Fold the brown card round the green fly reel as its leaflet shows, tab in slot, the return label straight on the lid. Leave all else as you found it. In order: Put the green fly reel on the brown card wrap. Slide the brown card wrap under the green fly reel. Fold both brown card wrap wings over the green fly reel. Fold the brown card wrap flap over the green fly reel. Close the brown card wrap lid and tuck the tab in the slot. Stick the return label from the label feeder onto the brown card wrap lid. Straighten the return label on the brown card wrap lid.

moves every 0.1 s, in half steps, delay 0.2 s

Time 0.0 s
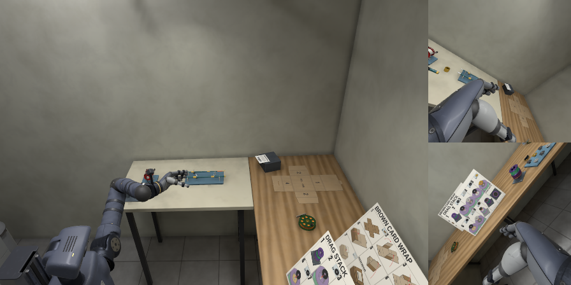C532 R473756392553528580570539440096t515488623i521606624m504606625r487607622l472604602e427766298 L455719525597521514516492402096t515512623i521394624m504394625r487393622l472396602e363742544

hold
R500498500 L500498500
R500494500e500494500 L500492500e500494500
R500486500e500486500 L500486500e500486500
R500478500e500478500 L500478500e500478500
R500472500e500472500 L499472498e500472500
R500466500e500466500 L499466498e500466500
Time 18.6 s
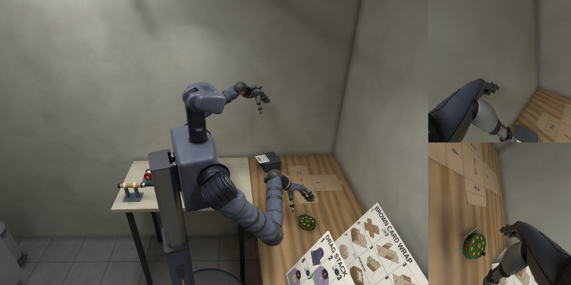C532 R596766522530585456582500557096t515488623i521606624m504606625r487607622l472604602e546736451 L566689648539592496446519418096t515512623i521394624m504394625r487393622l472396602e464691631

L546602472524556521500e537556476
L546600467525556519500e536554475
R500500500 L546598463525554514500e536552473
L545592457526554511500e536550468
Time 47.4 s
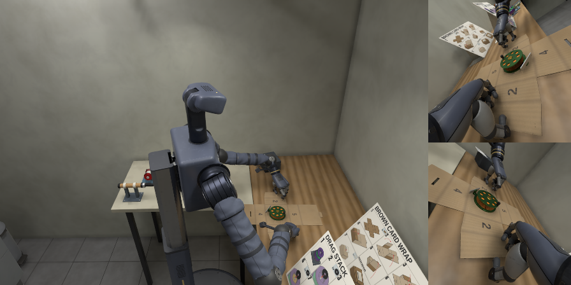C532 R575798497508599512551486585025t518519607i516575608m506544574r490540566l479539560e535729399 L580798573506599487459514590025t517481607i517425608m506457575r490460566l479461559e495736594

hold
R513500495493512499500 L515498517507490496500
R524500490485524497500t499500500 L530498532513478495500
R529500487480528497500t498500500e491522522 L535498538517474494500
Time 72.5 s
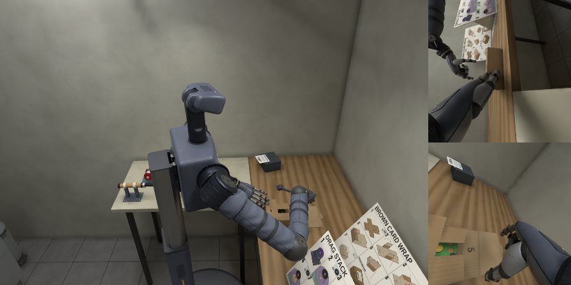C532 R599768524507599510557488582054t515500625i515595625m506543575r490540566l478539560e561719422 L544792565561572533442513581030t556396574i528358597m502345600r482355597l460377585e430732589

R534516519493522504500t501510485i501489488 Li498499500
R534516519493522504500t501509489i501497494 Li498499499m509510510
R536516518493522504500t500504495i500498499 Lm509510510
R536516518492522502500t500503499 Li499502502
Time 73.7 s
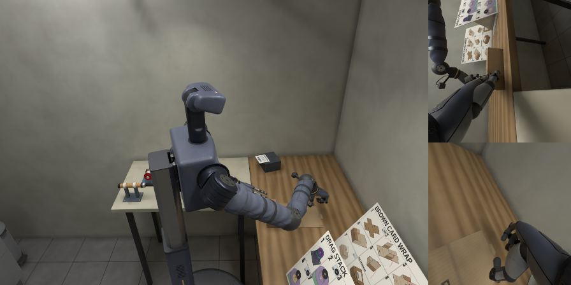C532 R621780534499600491588505546024t516520606i516574608m506543574r490540566l478539560e563718456 L544792565562572533442513581029t556396574i526357598m504346601r482355597l460377585e430732589

R504564503e488502533 Lm510511511
R502544499e495500516 Li499500497
Li499501499
Li499500499m510512511
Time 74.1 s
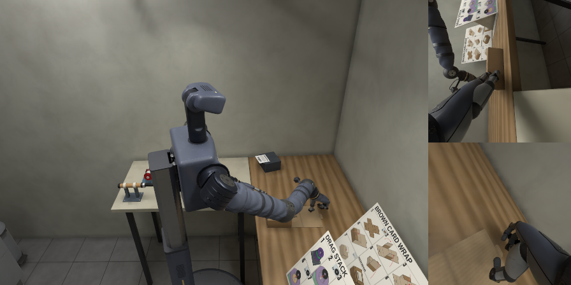C532 R623793535497599489591507542024t516520606i516574608m506543574r490540566l478539560e560719466 L544792565562572532442513581030t556396574i527356595m504346601r482355597l460377585e430732589

hold
Li500500502m510511510
Lm510511510
Li500501503
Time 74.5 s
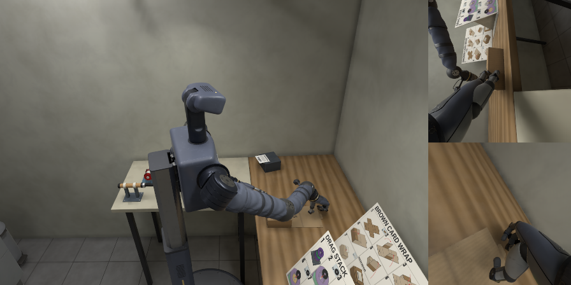C532 R623794535498599489591507542024t516520606i516574608m506543574r490540566l478539560e560719466 L544792565562572532442513581030t556396574i527356593m504346602r482355597l460377585e430732589

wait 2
Li500501503m509511510
hold
Li499502503
Li499500500
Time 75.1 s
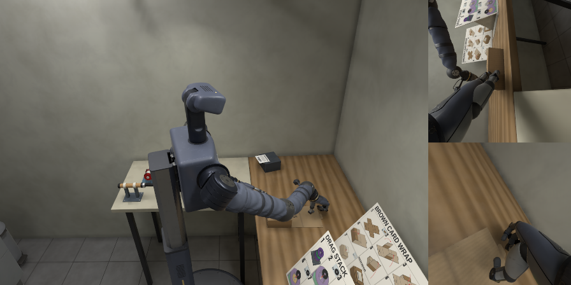C532 R623794535498599489591507542024t516520606i516574608m506543574r490540566l478539560e560719466 L544792565562572532442514581030t556396574i527356596m504347602r482355597l460377585e430732589

R500500500 Li499501501
hold
Li499500500
R495490498499502503500t499493505i499508506 Li499501501
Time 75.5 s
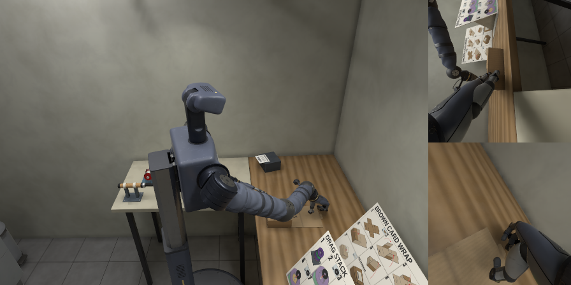C532 R623794535498599489591507542024t516520606i516574608m506543574r490540566l478539560e560719466 L544792565562572532442513581030t556396574i527356596m504347602r482355597l460377585e430732589

R478464493500504509500t499489512i499515516 L498512505
R462444488498504514500t498484516i499515515 L496512505i498501501
R452440484497504515500t500489512r500500501 Li498502502m509511511
R443450484497502515500t502494505
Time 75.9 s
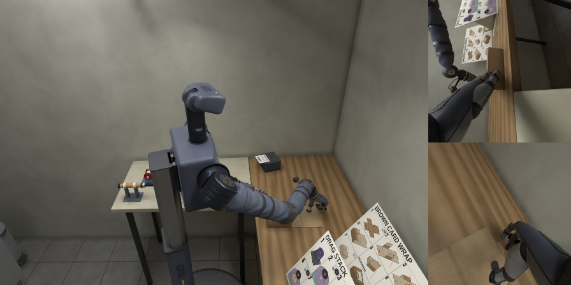C532 R620789534494599489591510540040t516511616i515587621m506543574r490540566l478539560e561719463 L544792565562572532442513581030t556396574i527356596m504346601r482355597l460377585e430732589

R432466485497502513500t501499501i500500501e504504460 Li498502503
R426480486497502511500t499500500e500508464
R423486485496500509500t499499500e495512469 Li499502502m510512511
R421492486496500509500e491516473 Li499501501
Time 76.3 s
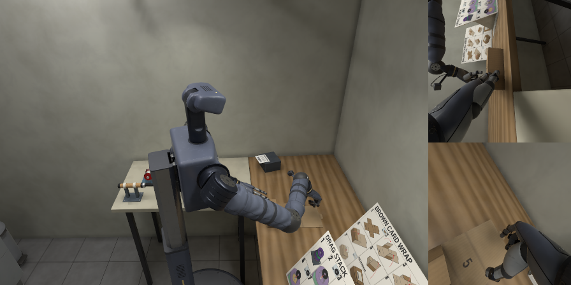C532 R606779531485598488591519538050t516502624i515592625m506543574r490540566l478539560e563720453 L544792565561572533442513580030t556396574i527356597m504346602r482355597l460377585e430732589

R420498489497500508500 Li499500500
R419502492496500506500 Li499501500
R418508493
R433510496499500503500
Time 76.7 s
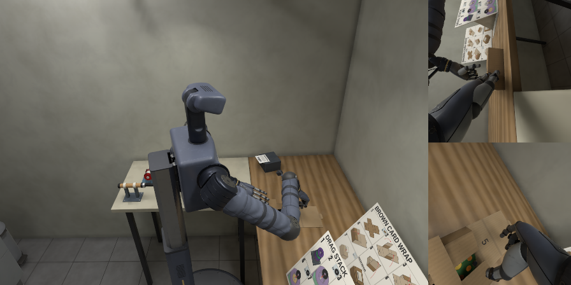C532 R589778528480597486590524537051t515502624i515592625m506543574r490540566l478539560e561723446 L544792565562572533442513580030t556396574i527357597m504347602r482355597l460377585e430732589

R466508499 Li499502502
Li499503503
hold
hold
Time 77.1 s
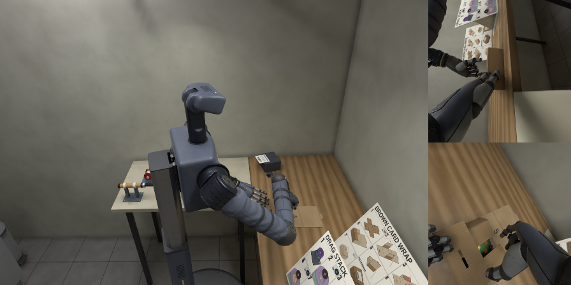C532 R578779527479597485589525537051t515502624i515592625m506543574r490540566l478539560e557727444 L544792565562572533442513580029t556396574i527357597m504347602r482355597l460377585e430732589

hold
R484508499
R469516500
R465518502
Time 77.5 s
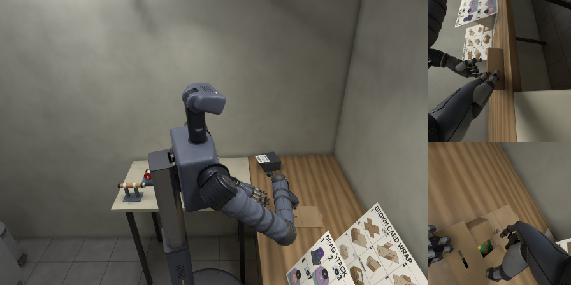C532 R578779527479597485589525537051t515502624i515592625m506543574r490540566l478539560e557727444 L544792565562572533442513580029t556396574i527358598m504347602r482355597l460377585e430732589

R474512506 Li498501502
R487506514
R497502520e503496519 Lm511512510
R502502521 Li498500500
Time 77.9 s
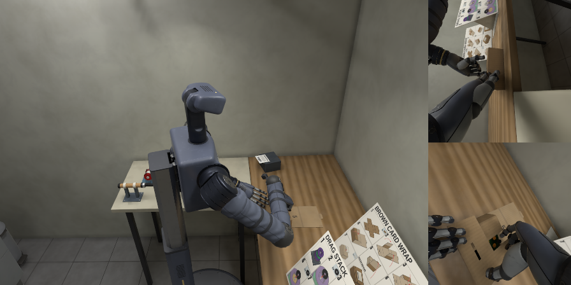C532 R571782528479597485589525537051t515502624i515592625m506543574r490540566l478539560e555730444 L544792565562572533442513580029t556396574i527358598m504347602r482355597l460377585e430732589

R503500523 Li498499499
R503500523 Lm511512511
R504500521 Li498499499
R503500519i501501500 Li498499499
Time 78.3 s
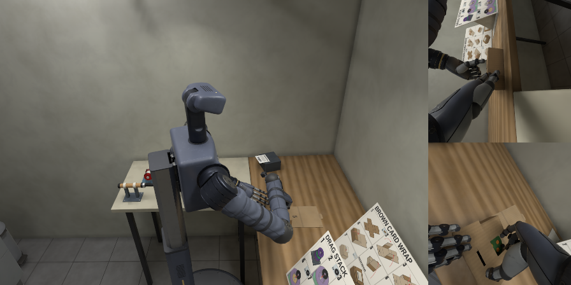C532 R571782532479597485589525537051t515502624i514591625m506543574r490540566l478539560e555729448 L544792565562572533442513580029t556396574i527358598m504347601r482355597l460377585e430732589

R502500517 Li498499499
hold
Li498498498
Lm511513512
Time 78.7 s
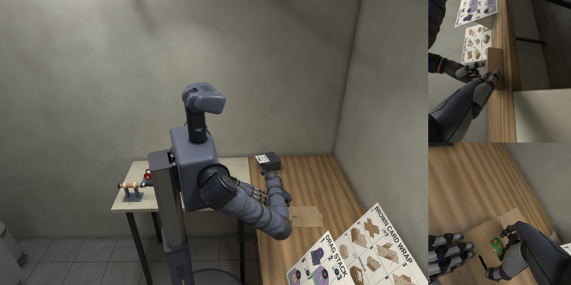C532 R571782536479597485589526537051t515502624i515591625m506543574r490540566l478539560e555729452 L544792565561572533442513580029t556396574i527357598m504346601r482355597l460377585e430732589

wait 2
R505494497t500504498i500494492 L499512503m511513513
R515486495t500509491i500488484 L502512504
R546480494t501513483i501488484 Lm511514513
R578482494i501492490
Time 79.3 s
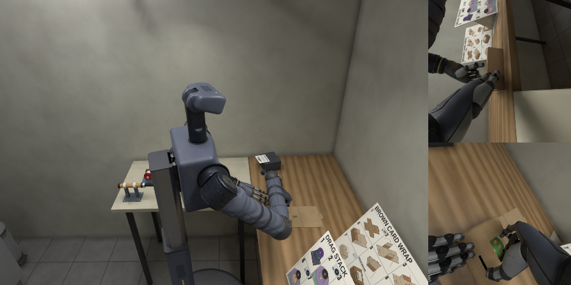C532 R571781535479597485589525537048t515503624i515589624m506543574r490540566l478539560e555729452 L544792565561572533442513580030t556396574i527356597m504346601r482355597l460377585e430732589

R595486497499500498500t500505492i501497497
R594492499501500497500t499503497i500498499e526470507 Li498499498m511513511
R591502503503498492500t499501500i500498500r500500499e521474510
R591514503503496487500t500507498i501491498m500500498r500500498l500500498e513482512 Li498498498
